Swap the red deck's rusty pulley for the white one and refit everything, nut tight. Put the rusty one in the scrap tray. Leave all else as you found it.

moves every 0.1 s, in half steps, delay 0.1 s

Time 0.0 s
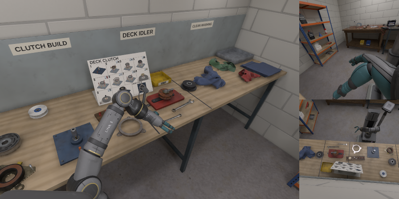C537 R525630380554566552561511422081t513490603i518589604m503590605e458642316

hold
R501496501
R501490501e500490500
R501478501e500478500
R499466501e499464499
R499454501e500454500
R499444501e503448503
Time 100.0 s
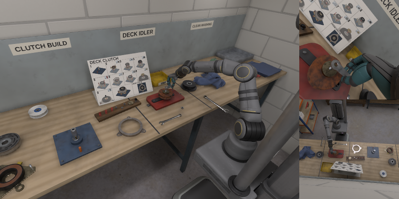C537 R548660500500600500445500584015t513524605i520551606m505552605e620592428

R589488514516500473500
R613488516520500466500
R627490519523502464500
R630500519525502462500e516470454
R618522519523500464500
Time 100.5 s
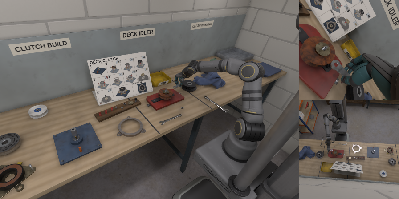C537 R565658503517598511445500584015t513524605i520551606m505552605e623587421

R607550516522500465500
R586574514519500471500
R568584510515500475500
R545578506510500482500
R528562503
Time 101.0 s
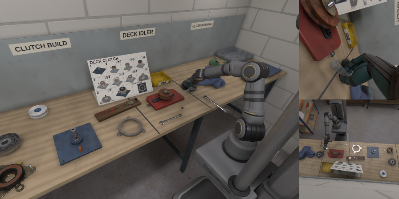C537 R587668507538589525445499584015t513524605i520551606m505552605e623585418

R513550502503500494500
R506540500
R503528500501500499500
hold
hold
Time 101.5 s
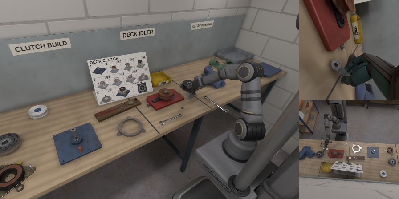C537 R591678507543586528445500584015t513524605i520551606m505552605e621588422

hold
hold
Rt501504499i500497499m500498499
Rt501500500i500500501m500499500
Rt500499500i500501500m500501500
Rt500499500i500502500m500502500
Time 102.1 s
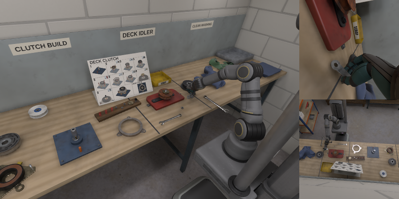C537 R591679507543586528445500584016t513524605i520552606m506552605e620588422

Rt500498500i500502499m500503500
Rt500497500i500503500m500503500
Rt500493500i500509500m500508500
Ri500509500m500508500
hold
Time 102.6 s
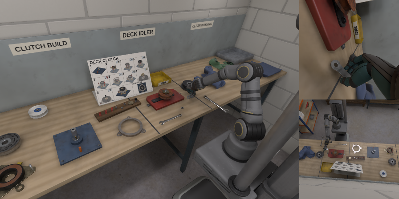C537 R591679507543586528445500584024t512520605i520556606m506557605e620588422

hold
hold
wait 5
R493486496
R486470491
R480462488
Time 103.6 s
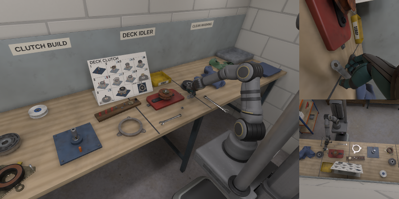C537 R591679507543586528445500584035t512515605i520563606m506563605e620588422

R482464490
R487476493
R494486497
hold
hold
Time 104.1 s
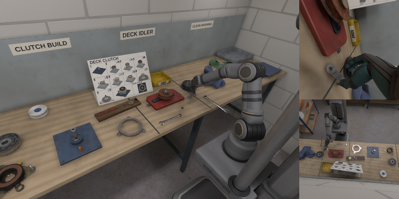C537 R588673505543586528445500584035t512515605i520563606m506563605e620585419

hold
R500476500t500496500i500504500m500504500
R500450500t500491500i500509500m500510500
R493424498497500503500t500489500i500511500m500512500
R482414495497500506500
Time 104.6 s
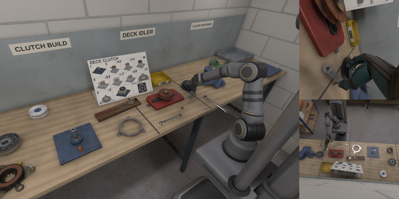C537 R588668505543586528445500584046t512510605i520569606m506569606e621585417

R455424491491500514500
R429444488487500521500
R403468483481500527500e502510520
R387484478480500531500
R379494475477500534500
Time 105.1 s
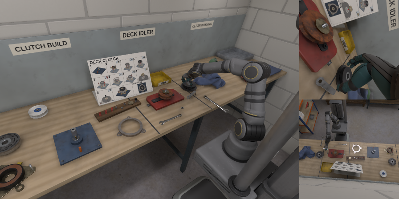C537 R575656502532592521445500584058t512504605i520575606m506575605e621583414

R376496475477500536500
R375498477477500536500
R380500477478500535500
R396508478481498529500
R420518483485500522500
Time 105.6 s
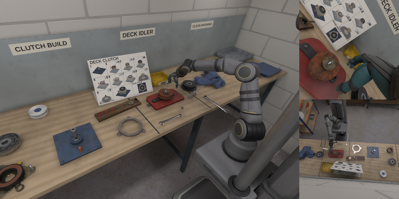C537 R549655497509599506446500584059t512504605i520575606m506575605e618588422

R449530491490500515500
R473538495
R490530498
hold
hold
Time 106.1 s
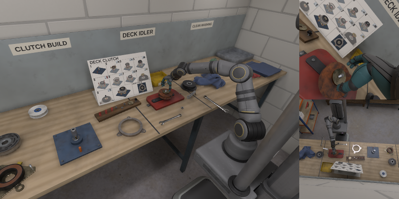C537 R540661495500600500446500584059t512504605i520575606m506575605e615592427

hold
hold
R500518503
R500534506
R500544506
R501538504e498512513
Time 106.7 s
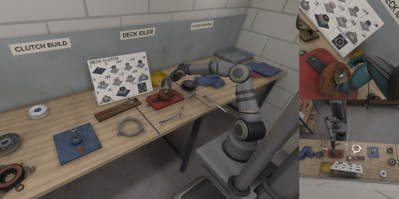C537 R540663495500600500446500584059t512504605i520575606m506575605e614593427

R500524500
hold
hold
Rt501505500i499499500m500496500
Rt501514499i499494500m500492499
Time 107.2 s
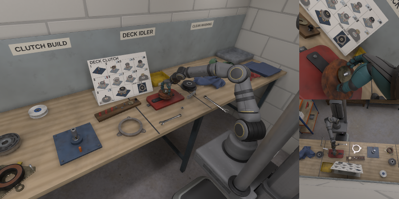C537 R540668495500600500446500584059t512504605i520575606m506576605e614594429

Rt501523498i499490500m500489499
Rt501516498
Ri500491499m500494499
Rt501510498i500496499
Rt500508499i500498500m500496500
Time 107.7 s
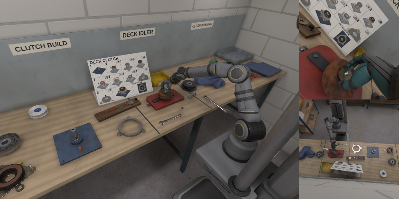C537 R540668495500600500446500584042t513512604i520567605m505566604e614594429

R500502503t500508499i500499500m500498500
Rt500507500
Ri500500499
Rt500506500m500499500
hold
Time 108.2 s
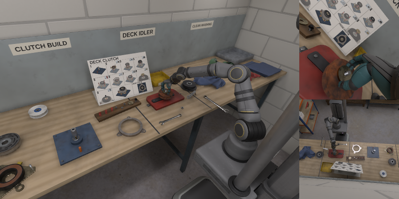C537 R540668495500600500446500584043t513511605i520567605m505566605e614594429

Ri500500501
R500500503
R500494503i500499501
R500486503i500499500
R500474503
R500464503
R500458503t501508499i500497499m500496499
